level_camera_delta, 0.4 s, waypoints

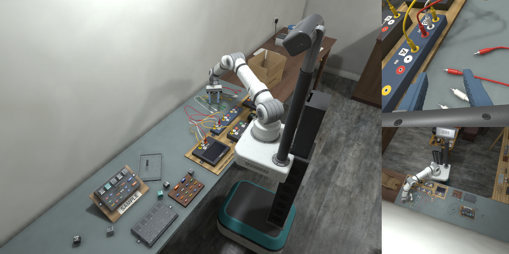R 121 1182 1530, -6 57 -82, -97 15 17, 48. Base. Camera 1279, -3 68 73, 100 4 0

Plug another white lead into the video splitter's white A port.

R486544499501485516500 B500500500
